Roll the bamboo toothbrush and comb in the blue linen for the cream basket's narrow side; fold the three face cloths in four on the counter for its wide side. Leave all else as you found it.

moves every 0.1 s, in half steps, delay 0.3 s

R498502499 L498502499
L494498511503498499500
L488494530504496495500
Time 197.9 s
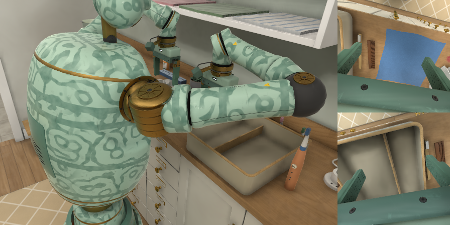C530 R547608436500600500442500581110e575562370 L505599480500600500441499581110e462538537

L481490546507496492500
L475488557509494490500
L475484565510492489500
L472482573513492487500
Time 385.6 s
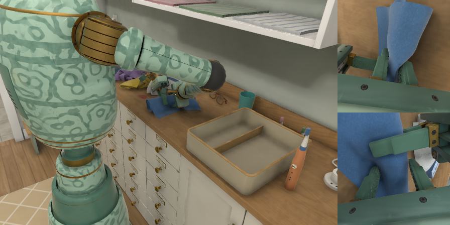C530 R513646528469563571475422558053e538575427 L505649521526579445466561571017e427580572

L501502498500500500496
hold
hold
hold
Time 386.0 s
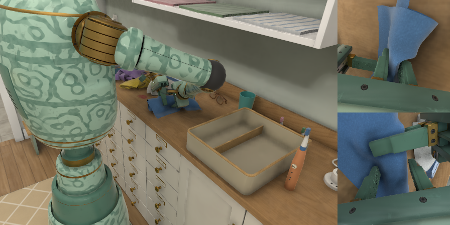C530 R513646528470563571475423558052e538575428 L504649521526579445466561571017e426579572

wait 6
R500502500
hold
hold
hold
L501500498500502500504
L501498496
R500502500500500500497 L502498494
R499502502500500500509 L502496492
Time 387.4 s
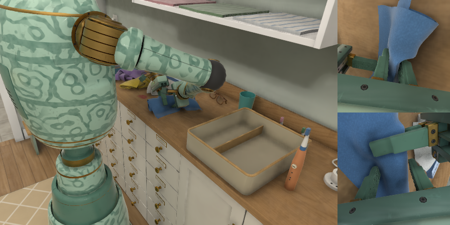C530 R513646528470563571475423558053e538574428 L504649521526579445466561572016e427579572

R499502502 L503494490
L503494490
L503494490
L503494490
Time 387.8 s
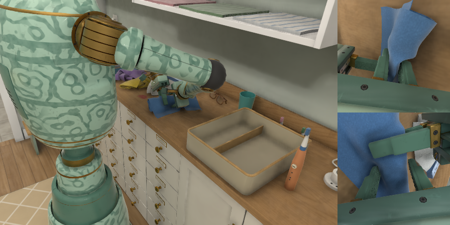C530 R513646528470563571475423558052e538574428 L505648520526579445466561572016e427579571

L503494490
L504494493
L504494495
R500502500 L499502502
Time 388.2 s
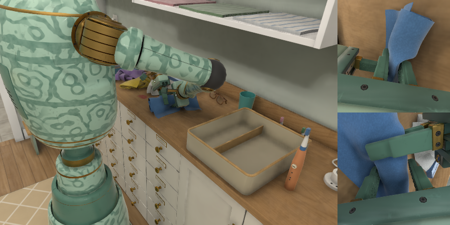C530 R513646528470564571475423558051e538574428 L506646518525579445466561572016e429578571

hold
L497504501
hold
hold
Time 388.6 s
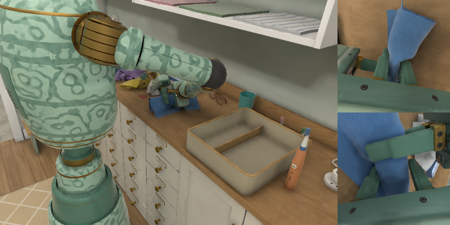C530 R513646528470564571475423558052e538574428 L506646518526579444466561572016e428578571

hold
R500500500500500500496 L500498500500500500506
R500496500 L500496500
R500496500500500500496 L500494500
R500496500 L500494500
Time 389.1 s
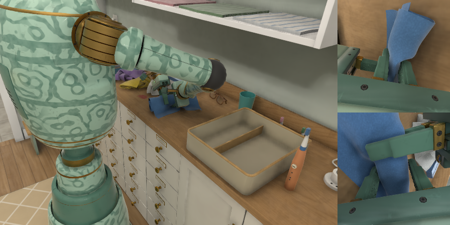C530 R513646528469563571475423558052e538574428 L506646518526579445466561572016e428578571

R501494498500500500496 L501494498
R501496498 L501492498498500499500
R501498498500500500496 L500494500
R501500496 L500496500
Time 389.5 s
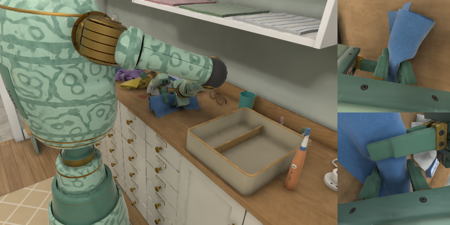C530 R514644528470564571475423559043e538572428 L506644518526579445466561572016e428577572

R501502496500500500496 L500498500
R501504496
R501504496500500500496
R501506496
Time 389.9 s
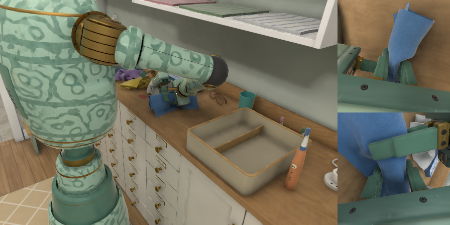C530 R514643527470564571475423558038e539571427 L506643518526579444466562571017e428577572

hold
hold
R501504498500498500496
hold
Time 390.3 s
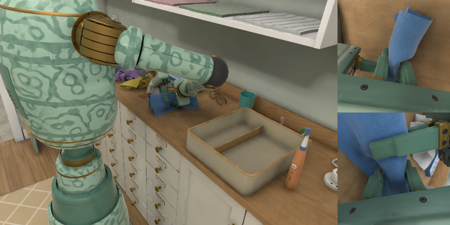C530 R514643527470563571475423558037e539572427 L506643518526579444466562571017e428577572

R501504498500500500506
hold
hold
hold
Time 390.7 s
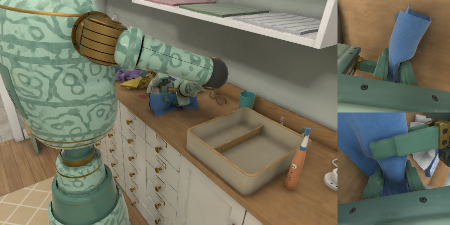C530 R514643527469563571475422558036e539573426 L506643518526579444466562571017e428577572

hold
hold
hold
hold
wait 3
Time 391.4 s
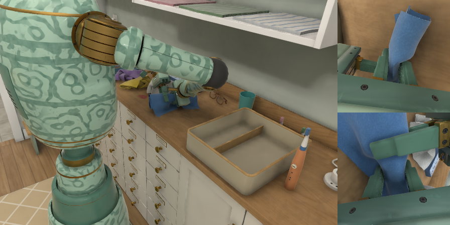C530 R514644527469563571476422558036e539573426 L506643518526579444466562571017e428577572

hold
hold
hold
hold
hold
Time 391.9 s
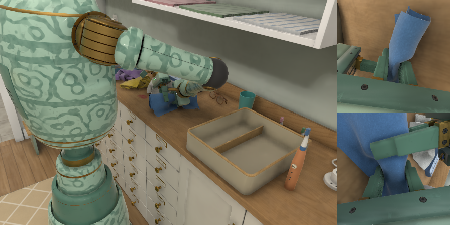C530 R514644527469563571476422558035e539573426 L506643518526579444466562571017e428577572

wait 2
R498504499499500497506
hold
R498504499500498500500
R501504498
hold
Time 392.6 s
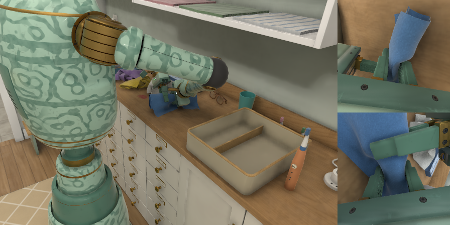C530 R514644527470563571475423558035e539571427 L506643518526579444466562571017e428577572

hold
hold
hold
hold
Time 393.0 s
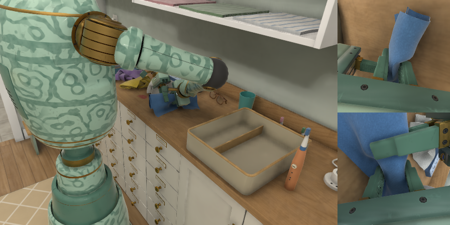C530 R514644527469563571475422558035e539573426 L506643518526579444466562571017e428577572

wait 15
L500498500500500500510
L500498500500500500509
R500502500501500498506
hold
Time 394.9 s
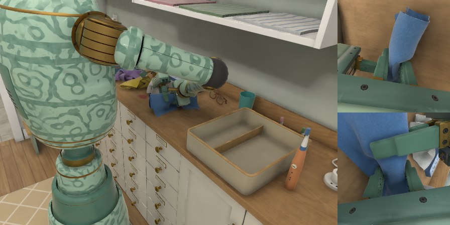C530 R514644527469563571475423558034e539573426 L506643518526579444466562571027e428577572

R499500502500500500506
R500502500
L500502500501500498506
hold
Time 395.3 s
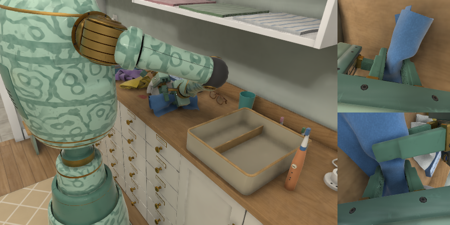C530 R514644527470563571475423558035e539572427 L506642518526579444466562571026e428576572

hold
hold
hold
hold
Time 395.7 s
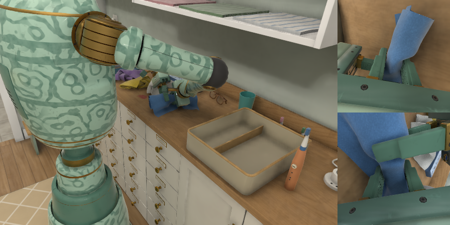C530 R514644527470563571475423558035e539572427 L506642518526579444467562571026e428577572

hold
hold
hold
L497498503
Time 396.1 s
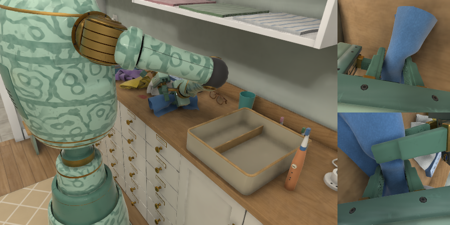C530 R514644527470563571475423558035e539572427 L506642518526579444467562571032e428577572

L496492507
L494486511
L493480515
L489474520
L489470522
L488468524
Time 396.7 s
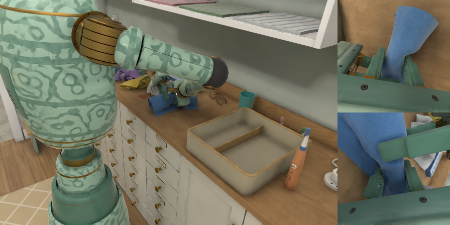C530 R514644527470563571475423558035e539572427 L505640520526579444467562571032e426575574

L488466524
L488466524
L489472520
L494486511
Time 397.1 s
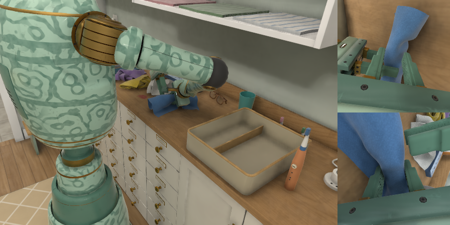C530 R514644527470563571475423558035e539572427 L502633525526579444467562571032e422570577

hold
hold
hold
L498502499
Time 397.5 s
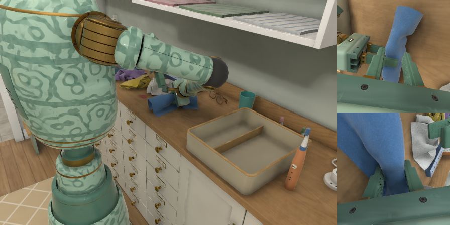C530 R514644527470563571475423558035e539572427 L501628528526579444467562571032e420568579

R500498500
R501492498496498499500
R504488495491498495500
R504484495489498494500
R504482495489496496500
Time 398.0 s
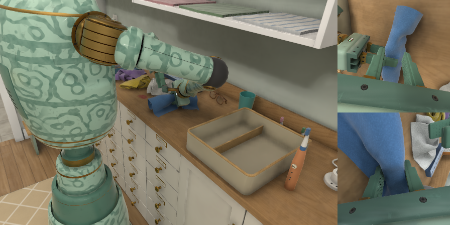C530 R514643527470564571475423559035e539571427 L501628528526579444467562571032e420568579

R504482493487496496500
R505484491485496493500
R506484489484496491500
R508484488482496490500
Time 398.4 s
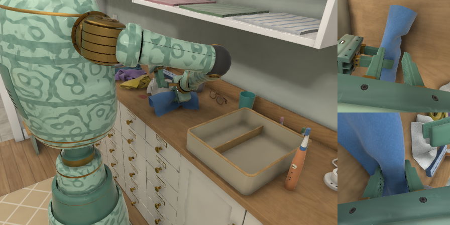C530 R515639526470570565471429564035e541561430 L501628528526579444467562571032e420568579

R509484486478496489500
R510486482476494488500
R512486483475494488500
R512486481475494488500
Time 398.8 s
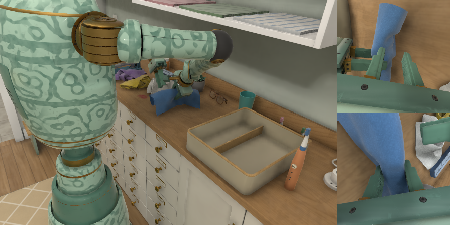C530 R517636523474580555464440571035e541550435 L501628528526579444467562571032e420568579

R513488479475494488500
R514490477475494488500e483450526
R516488478477494486500e484454524
R518488476477496486500e484462522
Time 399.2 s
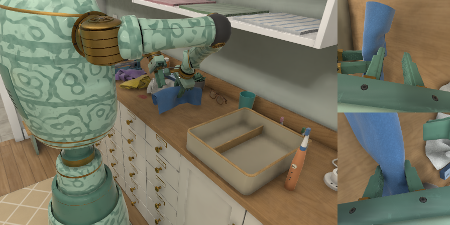C530 R519632519480590538456457579035e539542440 L501628528526579444467562571032e420568579

R517492474479496487500e487466515
R516492476481496488500e492476506
R517494474482496490500e498490499
R518494476484496491506e499490497
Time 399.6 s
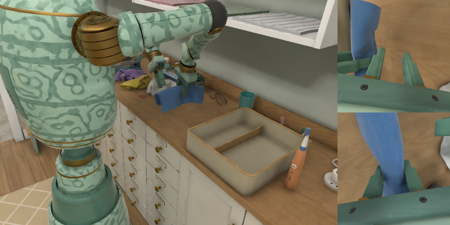C530 R523630515487596523450474583034e536535444 L501628528526579444467562571032e420568579

R516494478486496491500e497490501
R515494480486496491500e498490499
R515498480488496492496e497490501
R509500486493498496500e497490503
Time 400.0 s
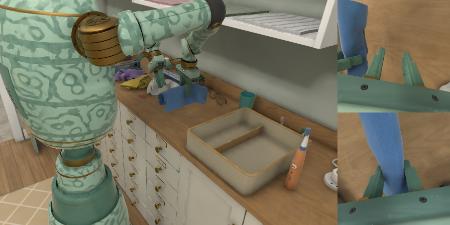C530 R527628509495600508446490583030e535533445 L501628528526579444467562571032e420568579

R504500495497500497496
hold
R498502499500500500496
hold
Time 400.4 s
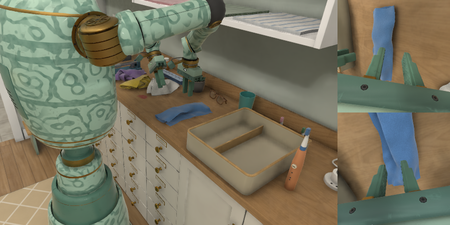C530 R530627506499600502444498583026e535532445 L501628528526579444467562571032e420568579

R500502500500500500496
hold
R498502499500500500496
hold
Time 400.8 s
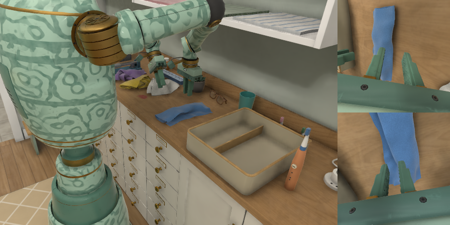C530 R530627505500600501444499583014e534532445 L501628528526579444467562571032e420568579

R500502500500500500497
hold
R499502497500500500497 L499502497500500500504
L494504492504498499500
